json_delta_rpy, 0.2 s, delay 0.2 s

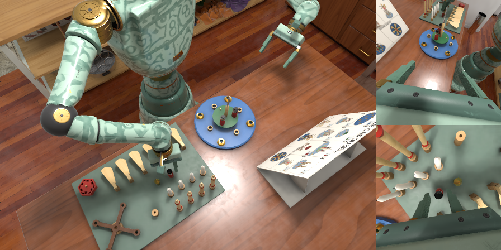R 419 -360 827, 21 -15 -97, -58 -82 0, 40. L 454 255 945, -6 -77 -63, -100 9 0, 110. Base. Camera 716 -517 1765, -35 33 -88, 75 66 -5

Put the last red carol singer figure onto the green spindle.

{"right": {"position": {"x": -0.1, "y": 0.0, "z": -16.4}}}
